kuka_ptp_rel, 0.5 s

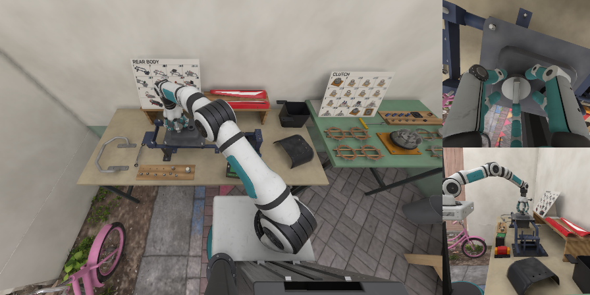R joints -39 59 52 0 70 166, 611 452 226, -2 -1 -100, -59 -80 2, 64, tips 0 -40 147, 38 -13 146, 24 32 146, -23 32 146, -38 -12 147. Torso joints 713. Base. Head 0 57. Camera 13 190 906, 54 0 -84, 0 -100 0

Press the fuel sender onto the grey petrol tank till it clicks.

PTP_REL {A1 0.01, A2 -1.08, A3 -0.36, A4 0.00, A5 1.45, A6 -0.01}
GRIP(63.6)
